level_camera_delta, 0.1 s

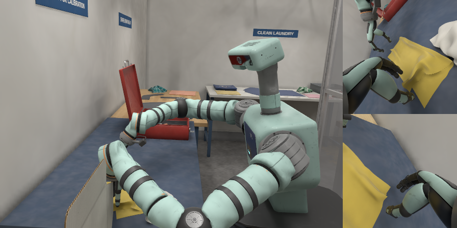R -202 484 1101, 0 100 0, -96 0 -29, 45, tips 12 11 104, 18 68 105, 4 69 105. L -153 483 882, 0 100 0, 23 0 -97, 48, tips 13 -9 105, 18 -70 105, 3 -70 105. Base. Camera 528, 1 23 97, 100 -4 0

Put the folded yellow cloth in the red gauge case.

R504490500500493500501t500500500i500499500m500500500 L499490500500500500501t500500500i500500500m500500500 B500500500
